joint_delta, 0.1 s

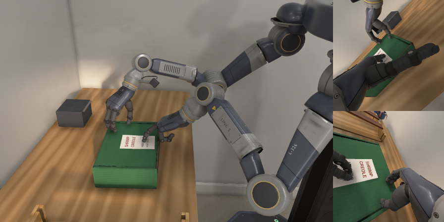R joints 1 55 -18 52 36 -74 -34, 657 -52 94, 1 1 -100, 67 74 2, 49, tips 15 14 124, 24 79 126, 6 79 125, -10 40 66, -21 39 60. L joints 23 37 -67 105 11 -87 40, 479 31 81, 3 0 -100, -98 20 -3, 96, tips 123 -11 37, 30 -133 108, 5 -131 120, -9 -33 67, -19 -34 62. Torso joints 545. Base. Camera 458 761 608, 4 -87 -48, -100 -5 2

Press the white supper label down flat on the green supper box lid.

R497503498484499501498502t500500500i500502500m501503501r500500500l500500500 L484526525448533515485500t500500500i500499498m498497499r500500500l500500500 T499 B500500500
